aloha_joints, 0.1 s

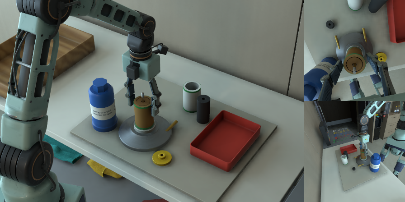R joints 10 23 -12 107 6 51 -5, 462 -151 132, -1 1 -100, -34 -94 -1, 78. Torso joints 366. Base. Camera -664 -538 1116, 74 23 -63, 27 -96 -4
[0.170, 0.403, -0.208, 1.870, 0.112, 0.892, -0.088, 0.56, 0.366, 0.000, 0.000, 0.000]

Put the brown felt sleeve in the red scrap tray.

[0.172, 0.404, -0.209, 1.868, 0.113, 0.893, -0.090, 0.39, 0.366, 0.000, 0.000, 0.000]
